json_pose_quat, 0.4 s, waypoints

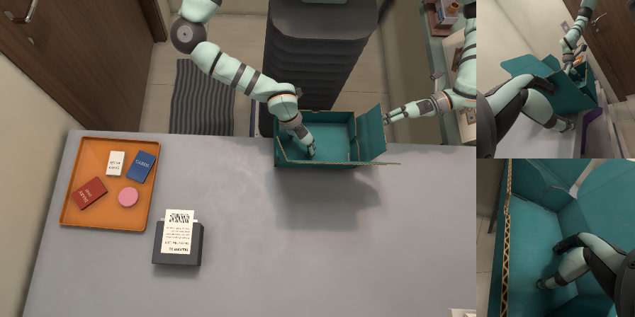R 421 -46 865, -1 -1 -100, 68 73 -1, 61, tips 12 1 105, 19 74 105, 3 76 105. L 364 190 952, 2 -52 -85, -46 75 -47, 64, tips 13 -1 104, 17 -77 105, 4 -78 105. Base. Camera 797 -204 1779, -33 -3 -94, -6 100 -1
{"right": {"position": [0.421, -0.046, 0.865], "rotation": [0.001, -0.364, -0.931, 0.007], "gripper": 0.061, "thumb": [0.012, 0.001, 0.105], "index": [0.019, 0.074, 0.105], "middle": [0.003, 0.076, 0.105]}, "left": {"position": [0.364, 0.190, 0.952], "rotation": [0.053, 0.230, -0.935, 0.265], "gripper": 0.064, "thumb": [0.013, -0.001, 0.104], "index": [0.017, -0.077, 0.105], "middle": [0.004, -0.078, 0.105]}, "base": [0.000, 0.000, 0.000]}

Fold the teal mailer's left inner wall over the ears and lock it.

{"right": {"position": [0.419, -0.049, 0.849], "rotation": [0.012, -0.365, -0.931, 0.028], "gripper": 0.068, "index": [0.018, 0.073, 0.105], "middle": [0.002, 0.091, 0.107]}, "left": {"position": [0.380, 0.161, 0.966], "rotation": [0.010, 0.064, -0.976, 0.208], "gripper": 0.065, "index": [0.018, -0.079, 0.106], "middle": [0.003, -0.078, 0.105]}, "base": [-0.001, 0.000, 0.000]}
